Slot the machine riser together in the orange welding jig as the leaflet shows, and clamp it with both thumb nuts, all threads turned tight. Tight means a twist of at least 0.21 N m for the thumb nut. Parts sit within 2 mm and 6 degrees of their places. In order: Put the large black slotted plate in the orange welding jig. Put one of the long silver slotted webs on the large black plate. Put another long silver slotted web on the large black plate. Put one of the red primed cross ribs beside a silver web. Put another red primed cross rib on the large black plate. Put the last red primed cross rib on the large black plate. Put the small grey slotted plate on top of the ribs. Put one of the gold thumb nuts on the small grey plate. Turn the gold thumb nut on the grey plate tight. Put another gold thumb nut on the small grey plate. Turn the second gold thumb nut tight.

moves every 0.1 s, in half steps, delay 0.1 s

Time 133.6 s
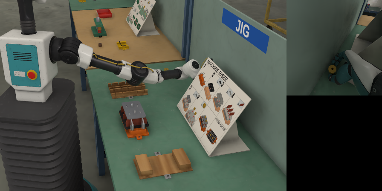C530 R604734652547586521541500409033t515522625i524570625m507571625r490540566l479539560e494688635

Rt500505500i500497500m499496500
Rt500502499i500499500m499498499
Rt500507498i499496499m500495499r500500498l500500498
Rt501512496i499494498m500493497r500500497
Rt501514496i499493498m500492497l501500497
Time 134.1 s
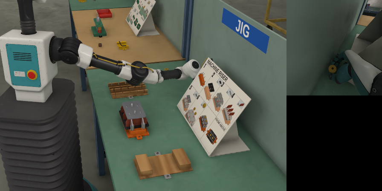C530 R604734652547586521541500409024t515526624i523566625m507566625r490540564l478539558e494688635

R493496499t501513497r500500497l501501497
Rm499493498r500500497
Rl501500498
Rt501511498i499495499r500500497l500500498
R492486498t501512497i499494498l500500498
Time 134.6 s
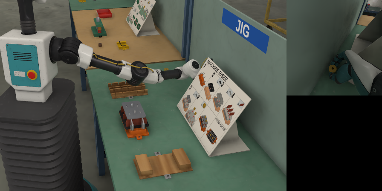C530 R604734652547586521541500409023t515527624i524565625m506565625r490540561l479540555e494688635

R492474498r500501497l500500498
R489460509t501510498i500495499m500494499l500501498
R477456529t501508498i500496499m500496499r500501498l500501498
R464450552t501509498m500495499r500501498
R457444567t501511498i499495499m500494498l500501499
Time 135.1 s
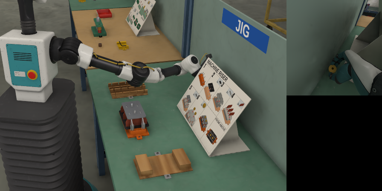C530 R600726658547586521541500409024t515527624i524565625m506565625r490541557l478541552e496687631

R454438578t501512497i499494499r499501499
R451436582t501513496m500493497r499502499
R450436583t501514496i499492498m500492497
R450438583500498500500
R445442583500492500500
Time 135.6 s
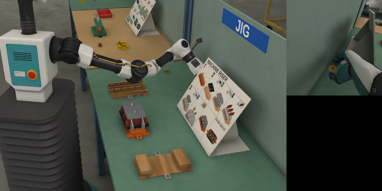C530 R589712679547586521541500409023t515527624i524565625m506565625r490543556l478542551e493688642

R439446579500486500500
R431454574502478499500
R424464569502472499500
R421472564500466500500
R418476563500462500500
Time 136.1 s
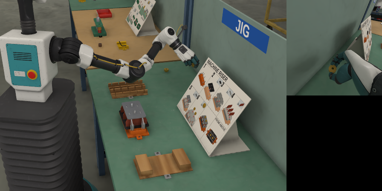C530 R573702696543585529555500417023t515527624i524565625m507565625r490543556l478542551e490691646

R418478563500458500500
R420480562500458500500
R419478565501458502500
R419478565501460502500
R419478565500460500500
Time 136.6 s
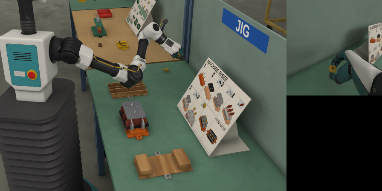C530 R550697715529586543583500444023t515527624i524565625m507565625r490543556l478542551e486698645

R418478563500460500500
R420478562500460500500
R419476565500460500500
R425478562500462500500
R431480556501466502500t502514497m499491497
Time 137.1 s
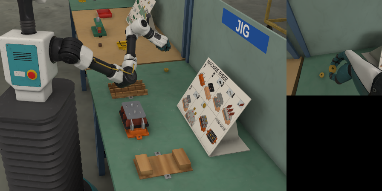C530 R530692731513586550597499475023t515527624i524565625m507565625r490543556l478542551e478703655

R441482546501470502500
R457484533502478499500
R472490520502486499500
hold
R496494500t502513497i499494498m500493497
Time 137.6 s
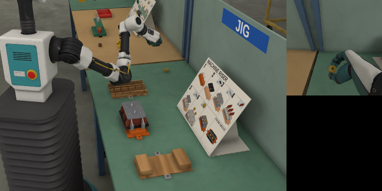C530 R520690739505586552600500492023t515526624i524564625m506564625r490543556l478542551e473705660

Rt502512497
Rm500494498
Rt501512497
Rt501514497
hold
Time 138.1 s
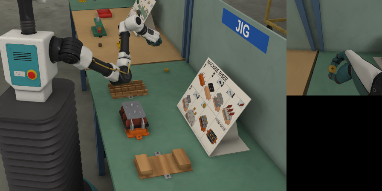C530 R520690739504585552600500492023t516526624i524564625m506564625r490543556l478542551e473705660

R499498498m500493497
Rt501512497
hold
Rt500511498m500494498
Rt500511497i499495499
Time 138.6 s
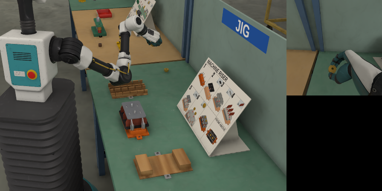C530 R520690739504585552600500492023t516526625i524564625m506564625r490543556l478542551e473705660

hold
B499502496
B499507487
B498512476
Rt501513497i499494498m500493497 B497517465
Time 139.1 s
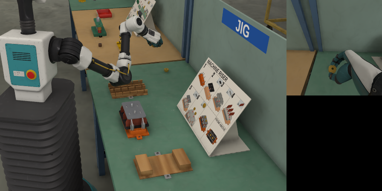C530 R521691736506586552599500489023t515526624i524564625m506564625r490543556l478542551e472705659

B496521456
B495525448
R499496498t501514497 B494529440
B494533433
Rt502515496 B495536427
